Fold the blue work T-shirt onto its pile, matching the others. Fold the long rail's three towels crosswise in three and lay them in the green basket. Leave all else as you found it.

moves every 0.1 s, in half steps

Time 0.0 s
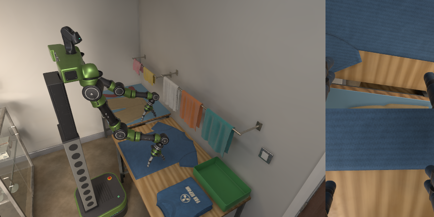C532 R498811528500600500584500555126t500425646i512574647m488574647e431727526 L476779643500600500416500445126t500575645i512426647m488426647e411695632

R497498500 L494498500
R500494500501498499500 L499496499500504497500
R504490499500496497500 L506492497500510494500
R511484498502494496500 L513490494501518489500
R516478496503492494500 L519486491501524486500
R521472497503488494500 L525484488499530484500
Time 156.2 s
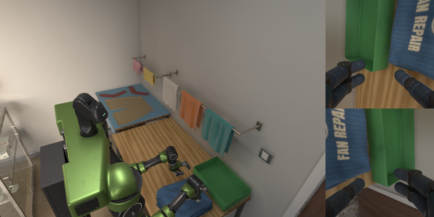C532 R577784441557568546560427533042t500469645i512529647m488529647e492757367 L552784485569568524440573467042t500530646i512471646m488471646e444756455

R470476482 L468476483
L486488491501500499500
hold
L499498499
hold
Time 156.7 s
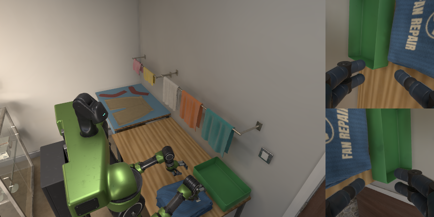C532 R573781438558567546559426532042t500469645i512529647m488529647e489758365 L548781483570567525441574468042t500530646i512471646m488471646e440757454

hold
B501504500
B502516500
B504531501
B505544502
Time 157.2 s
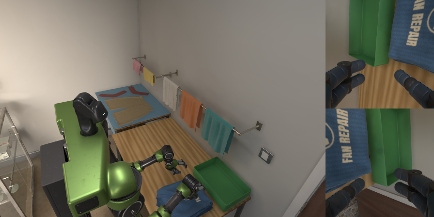C532 R571781443558567547559426532042t500469645i512529647m488529647e486758371 L546780488570567525441574468042t500530646i512471646m488471646e437757460

B506550502
B506549502
B505541501
B503528501
L505496485
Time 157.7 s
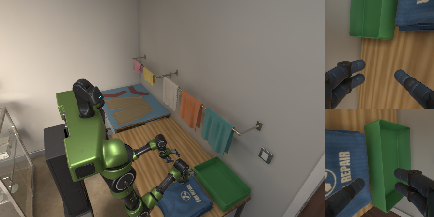C532 R561781469558567546559426533042t500469645i512529647m488529647e477758393 L535781514570567525442574467042t500530646i512471646m488471646e428757482

hold
hold
hold
hold
hold
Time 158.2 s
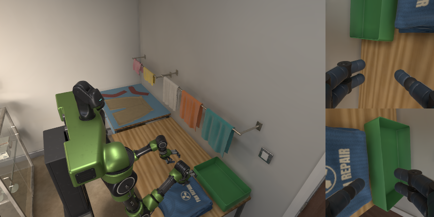C532 R562781466558567547559426533042t500469645i512529647m488529647e478758393 L537781511570567526441574467042t500530646i512471646m488471646e428757481

hold
hold
hold
hold
hold
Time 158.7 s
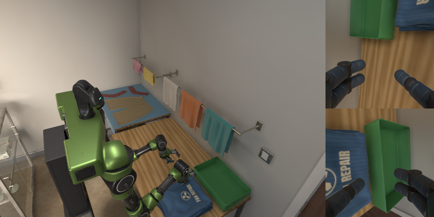C532 R561781467558567547559426533042t500469645i512529647m488529647e477758393 L536781512570567525441574467042t500530646i512471646m488471646e428757482

hold
hold
R497494497504506502500 L504498504503500494500
R499490493508514503500 L511498509505498487500
R501484486514524506500 L519498515509498481500
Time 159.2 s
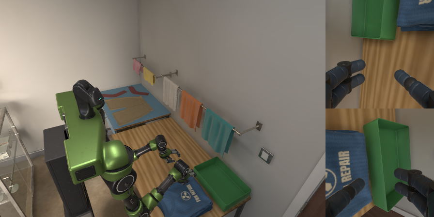C532 R561781467559566546560426530042t500469645i512529647m488529647e477758393 L537781513572564526443576468042t500530646i512471646m488471646e428758482

R501482483519530509500 L524498521513496475500
R498480480521534511500 L526496525515496472500
R497478479521536514500 L526494525516496470500
R494478478522538515500 L524488524517498468500
R494478478523538517500 L522486524519498467500
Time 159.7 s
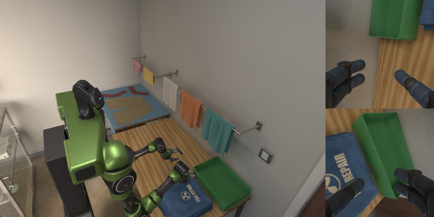C532 R561776463564565541570429503042t500469645i512529647m488529647e475758390 L543780518582546534461588475042t500530646i512471646m488471646e424758481

R491480478522538518500 L519484521520498468500
R490480477522536518500 L516482518520500468500
R487480477520536519500 L515478516518500470500
R485482478522536521500 L511476515518500470500
R484482479522536521500 L508474512520500468500
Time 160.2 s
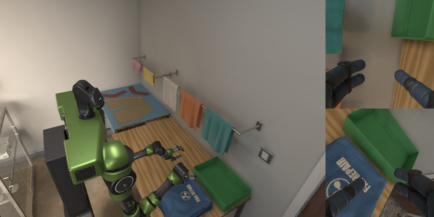C532 R560773458565568534576441472042t500469645i512529647m488529647e473759388 L548775522590522539482598487042t500530646i512471646m488471646e419759479

R481482479520534522500 L505472509520502468500
R478482479522534524500 L501472504520504468500
R476482479520532525500 L498470504520504468500
R473482482521532526500 L494470500520504468500
R471482483520532528500 L492468497520504468500
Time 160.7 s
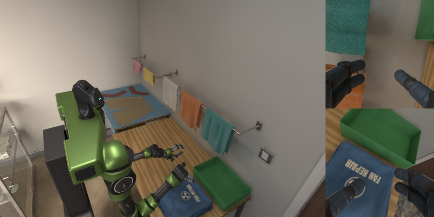C532 R555769454560574529574461446042t500469645i512529647m488529647e470759385 L549769524592495538505600502042t500530646i512471646m488471646e413760478

R470482484520530528500 L490466492518504470500
R470482484519528526500 L488468490520504471500
R472484487516524523500 L488472490515504475500
R475488490512520519500 L488478490514504479500
R483492494508512512500 L490486492
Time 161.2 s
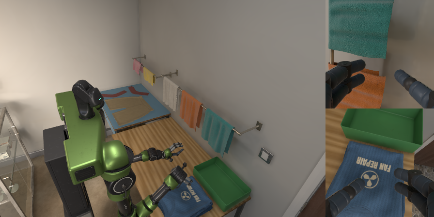C532 R550766452552581528567481429042t500469645i512529647m488529647e468759383 L547763522591474534523596512042t500530646i512471646m488471646e409760476

L493492495505502493500
hold
hold
hold
hold
R497508500e501510501 L499508499e503510500
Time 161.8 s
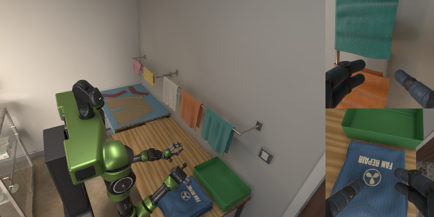C532 R548766451550582528565485426042t500469645i512529647m488529647e467759383 L546761521590469532527595515042t500530646i512471646m488471646e408760476

R497524500e501526501 L499524499e503526500
R497544500e500542500 L499544499e503542500
R499558499e499550499 L499556499e501550501
R499560499e499552499 L499560499e501552501
R499558499e499552499 L499558499e501552501
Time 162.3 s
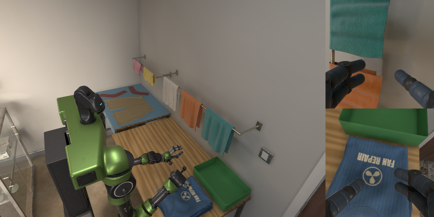C532 R548775451550582528565485426042t500469645i512529647m488529647e467767383 L546770521590469532527595515042t500530646i512471646m488471646e408767476

R499548499e504552502 L497548500e501552501
R499532499e507546505 L497532500e500546500
hold
hold
hold
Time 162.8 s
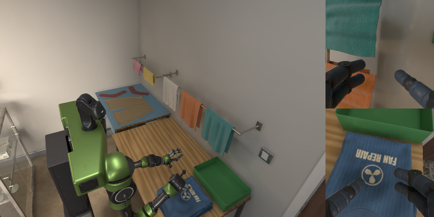C532 R548781451550582528565485426042t500469645i512529647m488529647e468775383 L546777521590469532527595515042t500530646i512471646m488471646e408776476

R497500500
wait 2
B501500500
B508500500
B521499499
B534499499
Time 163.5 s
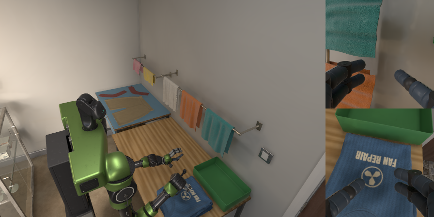C532 R550781452551581528565485426042t500469645i512529647m488529647e471775385 L548776522590469532528595515042t500530646i512471646m488471646e412775478

B544499499
B549499499
B550499499
B546499499
B537499499
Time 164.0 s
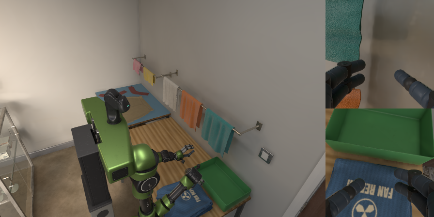C532 R573782464550582528565485426042t500469645i512529647m488529647e493775397 L571778534590470531527595514042t500530646i512471646m488471646e435775490

B526499499
B512500499
hold
hold
hold
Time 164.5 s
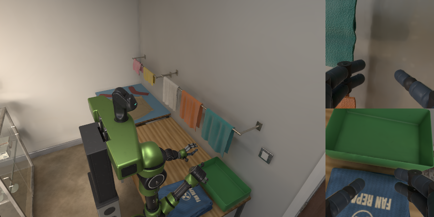C532 R580781467551582528565485425042t500469645i512529647m488529647e499775399 L578777537590469531528595515042t500530646i512471646m488471646e440775493

hold
hold
hold
hold
R494496497
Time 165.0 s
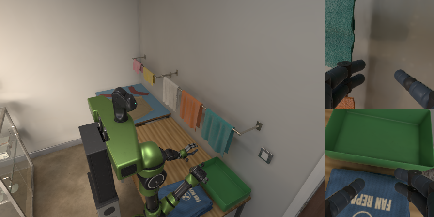C532 R581782467550582527565485425042t500469645i512529647m488529647e499775400 L579777538590469531527595514042t500530646i512471646m488471646e441775493

hold
hold
hold
R503500500497496494500t500502500i500498500m500498500 Lt500498500i500501500m500501500
R504502499496492487500t500504499i500497499m500497499 Lt500496499i500502500m500502500
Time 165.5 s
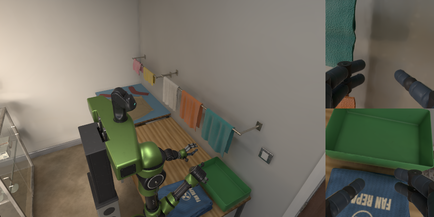C532 R581781467551582527565484426042t500470645i512529647m488529647e499775400 L579777537590469531527595515042t500530646i512471646m488471646e441775493

R506504497494488481500t500515496i500489497m500488497 L497496500501500499500t500485496i500511498m500511498
R509504498491486476500t500504499i500497499m500497499 L497494500t500497499i500501500m500502500
R511504501490482471500t500514496i500489498m500489497 L499492501500498497500t500486496i500511498m500511498
R514504501486480467500t500495502i500503502m500503502 L500492500500498497500t500505502i500498501m500498501
R515504502485478465500
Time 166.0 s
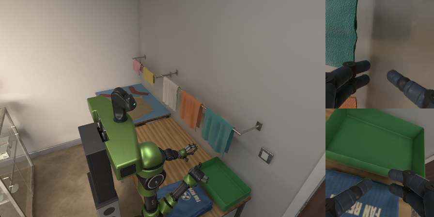C532 R583782467562573529569468435020t500482643i512520645m488519645e497775398 L579776538589468532528595515022t500518643i512479645m488479645e441775493

R514502503485476462500m500506502 L500494500502500496500
R514500503485476462500 L499494501
R514498506485476462500 L499492501
R514498506483476464500 L499492501501498499500
R514496506483476464500 L500492500
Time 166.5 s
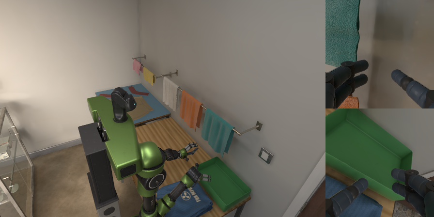C532 R587782468574559533567443452034t500474645i512525647m488525647e494775396 L579775538589466532530594516033t500526645i512475646m488475646e441775493

R512496508482476465500 L500494500501498499500
R512496508482476465500 L500494500
R512496508480478464500 L500492500502500496500
R514494509482480462500 L500492500
R514492509482480462500 L500492500502498496500
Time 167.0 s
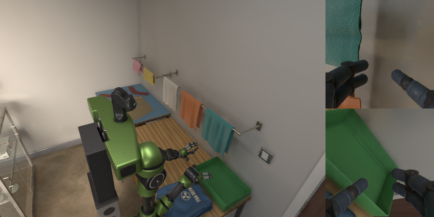C532 R591781470581543539555421472034t500474645i512525647m488525647e492775395 L580774538588464532532593517033t500526645i512475646m488475646e442775493

R515490511482480462500 L499490501
R518488508481484461500 L500490500502498496500
R521484508482488460500 L500488500
R528480507485494457500 L500488500502500496500
R534474507489498456500 L501488501503500494500
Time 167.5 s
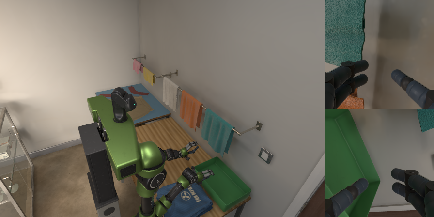C532 R595778472587525543532406489034t500474645i512525647m488525647e490775393 L580772538587462532534592518033t500526645i512475646m488475646e442775494

R538472509494502454500 L501486501503498494500
R538472515496502455500 L501486501503498494500
R536474524498500453500 L501486499503498494500
R531476531501496453500 L501486499
R526478541502494455500 L501486499502500496500
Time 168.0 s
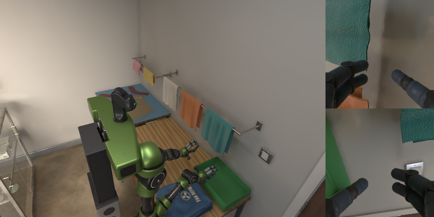C532 R604772476590496543499400492034t500474645i512525647m488525647e491775394 L580769539585458533537591521033t500526645i512475646m488475646e443775494

R519478548505490455500 L500484500503500494500
R513480553508488455500 L500486500
R507482556510484458500 L500486500503500494500
R502484552512484462500 L501488499
R496484547513484469500 L501490499502498496500
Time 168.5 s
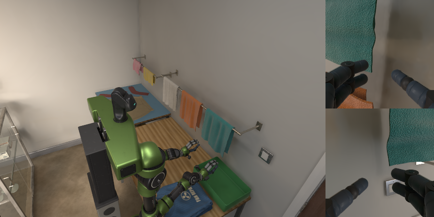C532 R607767487580466550469406486034t500474645i512525647m488525647e495775397 L581766539583455532540589522033t500526645i512475646m488475646e444775494

R494486538511486476500 L499492499
R493488531509488481500 L499492499
R495492518 L499494499501500499500
R495496510503496494500
R497498503
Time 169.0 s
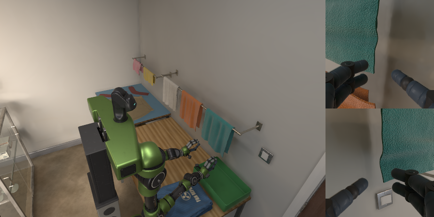C532 R606765493571454553459412478034t500474645i512525647m488525647e497775400 L581765539583454532541588523033t500526645i512475646m488475646e444775494

hold
hold
R503496500 L501496501
R507494502500498497500 L506492503500502497500
R511492506502498496500 L511488506502502496500
R515490508503498494500 L515486508503502494500
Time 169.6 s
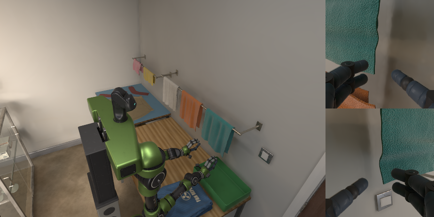C532 R607765494570453553458412477034t500474645i512525647m488525647e498775401 L582764539582453531542588523033t500526645i512475646m488475646e446775495

R519488509503498494500 L519482509504502496500
R524486511502498493500 L521480511506502495500
R523482514503498492500 L524478511505502493500
R523480514503498492500 L524476511506502492500
R522478512503498489500 L524472511506502492500
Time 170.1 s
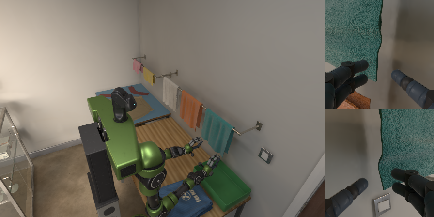C532 R612762497567448553454415474034t500474645i512525647m488525647e503775404 L587760542580448528546585525033t500526645i512475646m488475646e451775496

R522476512503498489500 L521472511508504490500
R521474511505498487500 L519470509508502490500
R518472511505498490500 L517470509506502489500
R512468508505498490500 L512466508505500490500
R507464505505500493500 L507464505505500493500
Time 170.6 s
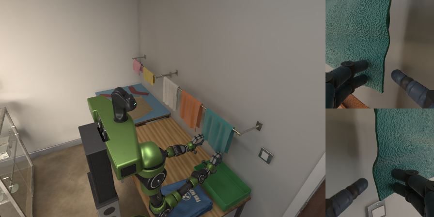C532 R617756499562441553448420471034t500474645i512525647m488525647e508774408 L592754544577441525553580528033t500526645i512475646m488475646e457774498

R500462500 L500462500
R493462495 L494462497
R485466492499500501500 L485466492499500501500
R478472488498500504500 L479470489497500503500
R475478487495500507500 L477478486495500507500
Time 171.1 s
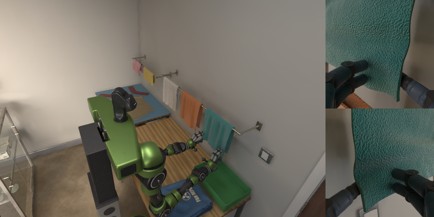C532 R616749499561441552447420471034t500474645i512525647m488525647e507774408 L590747543576440524553580529033t500526645i512475646m488475646e456774498

R475482487495500507500 L477484486495500507500
R478488488495500507500 L478490488495500510500
R482492489495500507500 L482492489495500507500
R488496492 L488496492497500506500
hold
